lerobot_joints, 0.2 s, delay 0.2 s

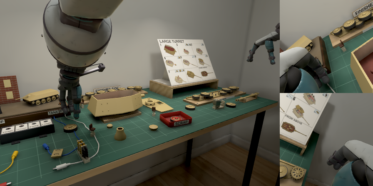R joints 59 60 -27 129 -132 89 -133, 628 -293 221, 0 0 -100, 100 0 0, 119, tips 21 -14 152, 30 130 154, 6 130 155. L joints 62 92 -62 87 75 -29 28, 603 776 49, 1 0 -100, -94 -33 0, 50, tips 22 -22 153, 29 -93 154, 6 -93 155. Torso joints 462. Camera -134 773 331, 89 -35 -28, -36 -93 1
{"right_j1.pos": 59.4, "right_j2.pos": 59.7, "right_j3.pos": -27.1, "right_j4.pos": 129.4, "right_j5.pos": -131.7, "right_j6.pos": 89.2, "right_j7.pos": -133.4, "right_grip.pos": 100, "right_thumb_x.pos": 21.3, "right_thumb_y.pos": -13.5, "right_thumb_z.pos": 151.9, "right_index_x.pos": 30.0, "right_index_y.pos": 129.6, "right_index_z.pos": 153.6, "right_middle_x.pos": 5.7, "right_middle_y.pos": 130.2, "right_middle_z.pos": 154.5, "left_j1.pos": 61.7, "left_j2.pos": 91.5, "left_j3.pos": -62.5, "left_j4.pos": 87.2, "left_j5.pos": 74.7, "left_j6.pos": -29.2, "left_j7.pos": 27.7, "left_grip.pos": 42, "left_thumb_x.pos": 21.9, "left_thumb_y.pos": -22.4, "left_thumb_z.pos": 153.2, "left_index_x.pos": 29.4, "left_index_y.pos": -92.8, "left_index_z.pos": 154.5, "left_middle_x.pos": 5.5, "left_middle_y.pos": -93.4, "left_middle_z.pos": 154.6, "t1.pos": 462.1}

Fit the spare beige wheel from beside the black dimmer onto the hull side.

{"right_j1.pos": 59.3, "right_j2.pos": 59.8, "right_j3.pos": -27.1, "right_j4.pos": 129.5, "right_j5.pos": -131.6, "right_j6.pos": 89.1, "right_j7.pos": -133.4, "right_grip.pos": 100, "right_thumb_x.pos": 21.2, "right_thumb_y.pos": -13.5, "right_thumb_z.pos": 151.9, "right_index_x.pos": 30.0, "right_index_y.pos": 129.5, "right_index_z.pos": 153.6, "right_middle_x.pos": 5.7, "right_middle_y.pos": 130.2, "right_middle_z.pos": 154.5, "left_j1.pos": 61.5, "left_j2.pos": 92.8, "left_j3.pos": -62.5, "left_j4.pos": 88.1, "left_j5.pos": 76.8, "left_j6.pos": -28.6, "left_j7.pos": 25.5, "left_grip.pos": 45, "left_thumb_x.pos": 20.9, "left_thumb_y.pos": -19.9, "left_thumb_z.pos": 153.2, "left_index_x.pos": 29.4, "left_index_y.pos": -95.3, "left_index_z.pos": 154.5, "left_middle_x.pos": 5.5, "left_middle_y.pos": -95.9, "left_middle_z.pos": 154.6, "t1.pos": 462.1}
